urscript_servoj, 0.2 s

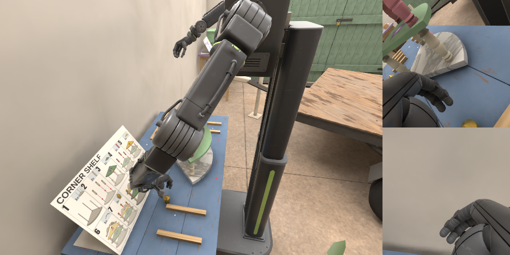R joints 24 111 -50 123 101 -11 38, 421 -380 471, 14 51 -85, 96 -26 0, 30, tips 13 18 104, 17 61 105, 3 60 105, -10 61 102, -24 62 92. L joints 33 47 -88 63 123 -46 -121, 330 272 73, 0 -1 -100, 24 97 -1, 40, tips 13 -13 104, 20 -65 105, 5 -66 105, -8 -33 55, -18 -33 50. Torso joints 934. Base. Camera 87 742 729, 20 -81 -55, -98 -21 -4
servoj([0.4139, 1.9400, -0.8811, 2.1381, 1.7633, -0.1986, 0.6681]) # right
rq_move(159) # right
set_thumb([0.013, 0.018, 0.104]) # right
set_index([0.017, 0.061, 0.105]) # right
set_middle([0.003, 0.060, 0.105]) # right
set_ring([-0.010, 0.061, 0.102]) # right
set_little([-0.024, 0.062, 0.092]) # right
servoj([0.5845, 0.8287, -1.5281, 1.1077, 2.1551, -0.7967, -2.1122]) # left
rq_move(129) # left
set_thumb([0.013, -0.013, 0.104]) # left
set_index([0.020, -0.065, 0.105]) # left
set_middle([0.005, -0.066, 0.105]) # left
set_ring([-0.008, -0.033, 0.055]) # left
set_little([-0.018, -0.033, 0.050]) # left
set_torso([0.934])
set_base([0.000, 0.000, 0.0000])

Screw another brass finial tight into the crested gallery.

rq_move(157) # right
set_ring([-0.010, 0.060, 0.102]) # right
servoj([0.5812, 0.8248, -1.5264, 1.0985, 2.1505, -0.7925, -2.1188]) # left
rq_move(128) # left
set_ring([-0.008, -0.033, 0.056]) # left
set_base([0.000, 0.000, -0.0003])
